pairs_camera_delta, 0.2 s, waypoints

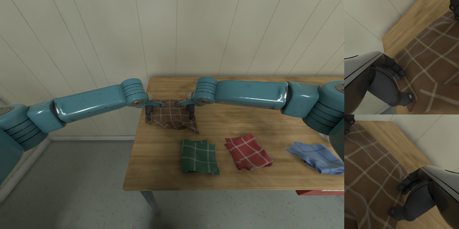R 85 -8 591, 0 70 71, -3 -71 70, 43, tips 15 18 124, 21 76 125, 4 76 125. L -106 -3 587, 0 70 71, 6 71 -70, 43, tips 15 -18 124, 21 -76 126, 4 -76 125. Base. Head 0 45. Camera 1227, 0 -71 -71

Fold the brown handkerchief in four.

R: position x=+0 y=+2 z=+1 rotation rx=-0.2 ry=+0.0 rz=+0.0 grip=-3 thumb thumb_x=+0 thumb_y=+3 thumb_z=+0 index index_x=+0 index_y=-2 index_z=+0 middle middle_x=+0 middle_y=+0 middle_z=+0 | L: position x=+0 y=+2 z=+2 rotation rx=-0.2 ry=+0.0 rz=+0.1 grip=-3 thumb thumb_x=+0 thumb_y=-3 thumb_z=+0 index index_x=+0 index_y=+2 index_z=+0 middle middle_x=+0 middle_y=+1 middle_z=+0 | base forward=+0 left=+0 turn_left=+0.0
